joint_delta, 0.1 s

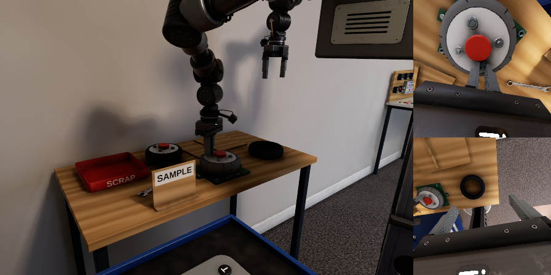R joints 114 43 -121 124 -69 7 -2, 440 -300 1170, 0 0 -100, -19 -98 0, 110. L joints 77 2 -121 75 -57 -5 -9, 498 63 913, 0 0 -100, -10 99 0, 13. Torso joints 945. Base. Camera -58 769 1255, 60 -74 -30, -78 -63 1

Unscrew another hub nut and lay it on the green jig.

R501500500501500500501500 L467520574490446460760497 B500500500
